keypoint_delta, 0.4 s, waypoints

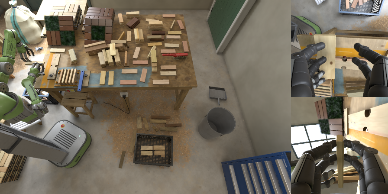R -982 1205 941, -1 24 97, -4 97 -24, 9, tips 19 -11 146, 18 14 146, -18 14 146, -18 -11 146. L -1084 1178 1003, 0 99 -11, -2 11 99, 62, tips 18 39 147, 18 -39 147, -18 -39 146, -18 38 146. Base. Camera 2091, 1 89 45, 100 -2 0

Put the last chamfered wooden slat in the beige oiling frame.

R569441471513587471505563464t500525485i500463477m500463477r500536477 L500498504500501505501500496t500500499i500499500m500500500r500500500 B500500500
